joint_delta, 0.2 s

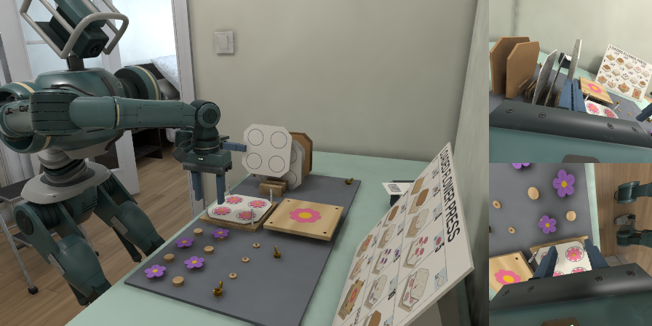R joints 102 24 -105 83 -78 82 -33, 515 -100 851, 0 -1 -100, -100 0 0, 53. L joints 31 43 -60 133 -34 -76 -96, 488 157 899, 100 3 -5, 4 -99 17, 1. Torso joints 270. Base. Camera 959 -818 1232, -41 85 -33, 91 42 -4

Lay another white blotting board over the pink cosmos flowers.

R505579495536490505459500 L493468534513535468540499 B500500500
